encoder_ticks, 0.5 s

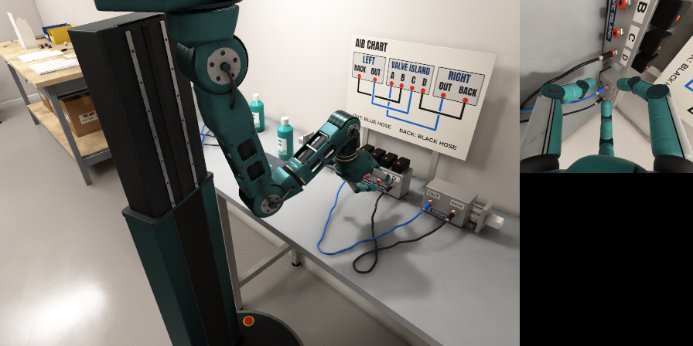R joints -59 7 115 1 -112 16, 330 369 979, 53 55 -65, 51 41 76, 36, tips 0 -26 153, 23 13 152, -23 13 153. Torso joints 772. Base. Camera 478 -497 1575, -45 70 -55, 86 50 -7
1380,2128,3359,2058,774,2233,36,0,-26,153,23,13,152,-23,13,153,772,0,0,2048

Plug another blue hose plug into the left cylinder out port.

1241,2094,3388,1792,772,1917,36,0,-26,153,23,13,153,-23,13,153,772,0,0,2048
